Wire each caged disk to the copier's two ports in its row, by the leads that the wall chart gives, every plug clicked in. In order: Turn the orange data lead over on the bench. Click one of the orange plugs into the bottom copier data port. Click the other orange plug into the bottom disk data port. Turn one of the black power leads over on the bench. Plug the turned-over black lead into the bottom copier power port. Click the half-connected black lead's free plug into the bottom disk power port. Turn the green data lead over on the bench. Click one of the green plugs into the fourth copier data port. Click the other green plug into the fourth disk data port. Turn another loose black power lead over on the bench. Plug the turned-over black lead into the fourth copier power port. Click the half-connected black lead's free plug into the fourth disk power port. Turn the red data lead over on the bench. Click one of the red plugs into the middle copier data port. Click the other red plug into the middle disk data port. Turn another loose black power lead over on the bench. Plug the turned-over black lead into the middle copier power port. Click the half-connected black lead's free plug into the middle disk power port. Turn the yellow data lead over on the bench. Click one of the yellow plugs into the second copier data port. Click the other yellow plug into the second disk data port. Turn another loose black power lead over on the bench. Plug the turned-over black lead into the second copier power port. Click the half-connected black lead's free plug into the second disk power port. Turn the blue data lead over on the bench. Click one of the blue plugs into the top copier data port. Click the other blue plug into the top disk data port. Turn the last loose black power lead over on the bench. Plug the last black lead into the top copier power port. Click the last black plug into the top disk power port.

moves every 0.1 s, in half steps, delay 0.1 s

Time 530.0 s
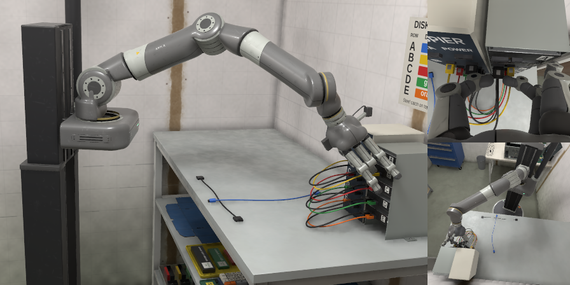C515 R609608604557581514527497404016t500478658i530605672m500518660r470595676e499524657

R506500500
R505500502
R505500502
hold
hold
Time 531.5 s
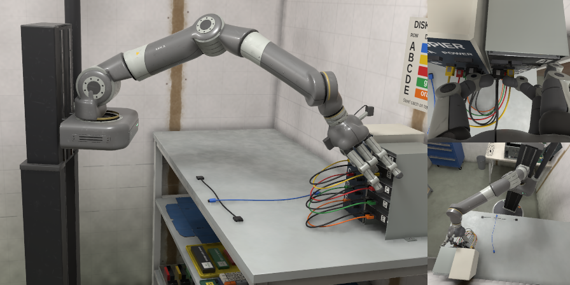C515 R610608604557581514527497404016t500478659i530605672m500517660r470595676e499525657

Rt500498500i500501500m500502500
hold
hold
R501502502i500501499m500502501r500502499
R498502501497500497500m500503502
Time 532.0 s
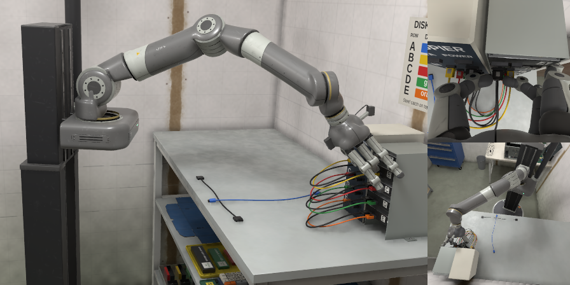C515 R611608605557581514527497404018t500476659i530605672m500518659r470595676e500525657

R496502500491498493500
R491502499485498489500i500503498m500503502
R488502498481498484500m500503501
R486500497480498482500e483468526
R486502497483500485500i500509494m500500499r500508496e487474520
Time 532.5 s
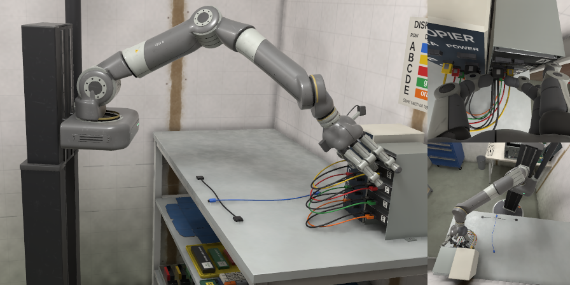C515 R609608604567574504527480406022t500476658i530603673m500521660r470597675e496518663

R490504497488500492500t500506500i500521484m500495500r500528482
R495506498m500495500
R500508500m500495500
R503508501t500501500m500499500
R500508500499500498500t500503497i500503497m500492496r500500499
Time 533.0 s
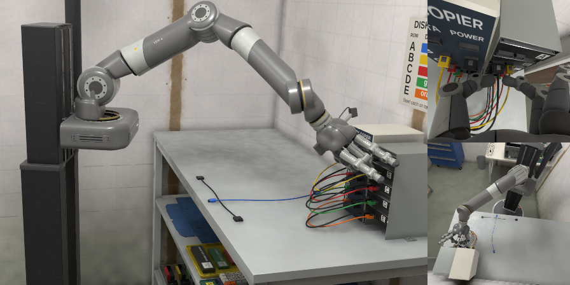C515 R608609604569572500527475407011t500481658i530621660m500516660r470624658e495516664

R500508500t500502499i500503497m500498500r500501499
Rt500503498i500502498m500493497r500499501
Rt500508496i500499500m500487494r500493506
R504500500t500500501i500504496m500500501r500499500
R509500501t500502500i500503497m500499500r500499501
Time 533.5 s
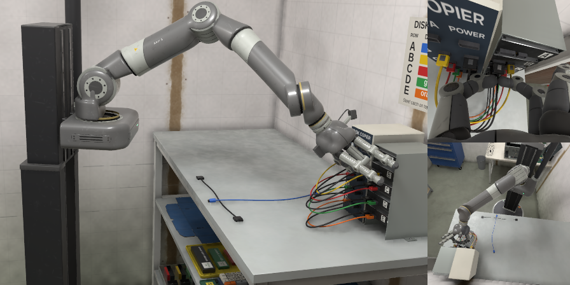C515 R608610604570571500526474407000t500485656i530618663m500508657r470620661e495516664

R512500504t500503500i500499500m500497500r500493505
R513500506t500502500i500496503m500498500r500492506
R516500507m500499501r500492506
R518500508i500502499m500500501r500492505
R521500509t500500501i500505496m500501502r500495503
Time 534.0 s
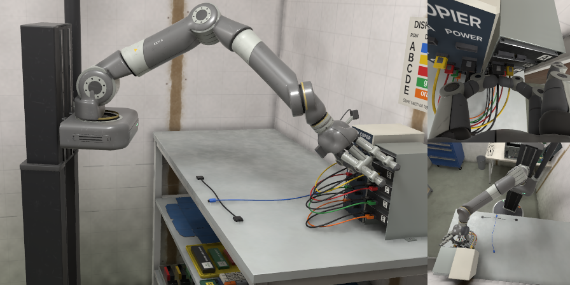C515 R609610603570572500526474407000t500486656i530611668m500508657r470612667e496518664

R523500510i500506495r500499500
R526500511i500505496r500504497
R529500512t500500502i500501499m500502502r500506496
R530500511i500501499r500506496
Ri500502499r500506496
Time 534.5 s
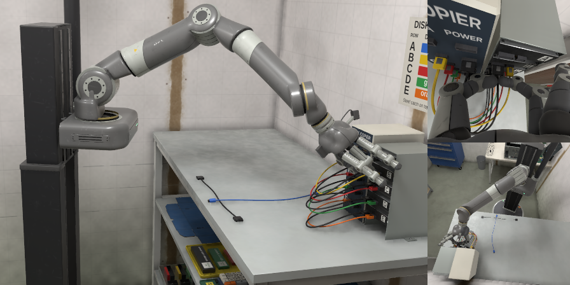C515 R610611603570572500527474407000t500485655i530616664m500509658r470614665e496518664

R526498511i500503498
R521498509t500499503i500503497r500504497
R512496508i500503498
R500494504r500503498
R493490503m500503501
